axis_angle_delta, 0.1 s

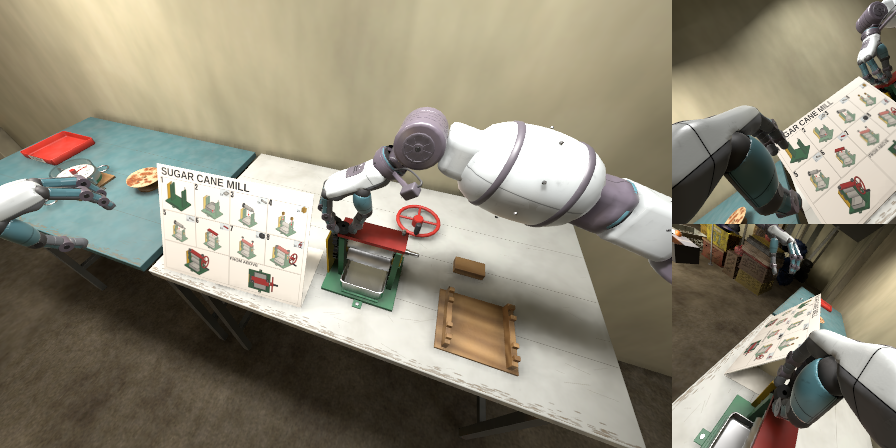R 578 -17 210, -3 3 -100, 27 96 2, 18, tips 21 36 153, 34 74 155, 8 75 154. L 538 500 263, 45 -29 -85, -72 45 -53, 71, tips 21 -12 153, 34 -104 155, 9 -104 154. Base. Head 0 48. Camera 174 0 658, 67 0 -74, 0 -100 0

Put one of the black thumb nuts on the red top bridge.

right position: 0.0 0.2 -0.1; rotation: 0.00 0.00 -1.00 23.1; gripper: 0.3; thumb: 0.3 2.8 -1.0; index: -0.4 -1.7 -0.6; middle: 0.0 -1.1 -0.5
left position: 0.1 0.0 0.0; gripper: 7.1; thumb: 0.0 0.1 0.0; index: 0.0 0.0 0.0; middle: 0.0 0.0 0.0
base: 0.0 0.0 0.0
